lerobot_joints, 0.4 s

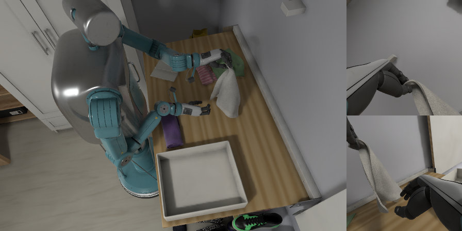R joints -9 5 -36 119 -49 -53 115, 430 -63 952, 67 52 -53, 63 -77 6, 29, tips 15 25 124, 21 69 125, 4 69 125. L joints 46 9 -60 110 -32 -75 63, 555 -11 1142, 76 -9 -64, -64 1 -76, 0, tips 16 -37 125, 23 -51 126, 5 -48 125. Torso joints 389. Base. Camera 252 -715 1915, 2 55 -84, 98 -19 -11
{"right_j1.pos": -8.7, "right_j2.pos": 4.7, "right_j3.pos": -36.0, "right_j4.pos": 118.6, "right_j5.pos": -49.1, "right_j6.pos": -53.5, "right_j7.pos": 114.7, "right_grip.pos": 31, "right_thumb_x.pos": 15.3, "right_thumb_y.pos": 24.6, "right_thumb_z.pos": 124.1, "right_index_x.pos": 21.2, "right_index_y.pos": 68.9, "right_index_z.pos": 125.3, "right_middle_x.pos": 4.1, "right_middle_y.pos": 69.0, "right_middle_z.pos": 125.0, "left_j1.pos": 45.8, "left_j2.pos": 9.2, "left_j3.pos": -59.6, "left_j4.pos": 109.6, "left_j5.pos": -32.1, "left_j6.pos": -74.7, "left_j7.pos": 62.9, "left_grip.pos": 0, "left_thumb_x.pos": 16.4, "left_thumb_y.pos": -36.9, "left_thumb_z.pos": 125.3, "left_index_x.pos": 22.7, "left_index_y.pos": -50.9, "left_index_z.pos": 125.8, "left_middle_x.pos": 5.2, "left_middle_y.pos": -48.5, "left_middle_z.pos": 124.6, "t1.pos": 389.0, "forward.pos": 0.0, "left.pos": 0.0, "turn_left.pos": 0.0}

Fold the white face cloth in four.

{"right_j1.pos": -8.7, "right_j2.pos": 4.8, "right_j3.pos": -36.0, "right_j4.pos": 118.6, "right_j5.pos": -49.1, "right_j6.pos": -53.5, "right_j7.pos": 114.8, "right_grip.pos": 31, "right_thumb_x.pos": 15.4, "right_thumb_y.pos": 24.0, "right_thumb_z.pos": 124.2, "right_index_x.pos": 21.2, "right_index_y.pos": 69.0, "right_index_z.pos": 124.9, "right_middle_x.pos": 4.1, "right_middle_y.pos": 69.5, "right_middle_z.pos": 125.1, "left_j1.pos": 45.8, "left_j2.pos": 9.2, "left_j3.pos": -59.6, "left_j4.pos": 109.7, "left_j5.pos": -32.2, "left_j6.pos": -74.7, "left_j7.pos": 62.9, "left_grip.pos": 0, "left_thumb_x.pos": 17.7, "left_thumb_y.pos": -64.6, "left_thumb_z.pos": 113.4, "left_index_x.pos": 19.0, "left_index_y.pos": -32.6, "left_index_z.pos": 117.3, "left_middle_x.pos": 5.1, "left_middle_y.pos": -41.8, "left_middle_z.pos": 120.8, "t1.pos": 389.1, "forward.pos": -0.1, "left.pos": 0.0, "turn_left.pos": 0.0}
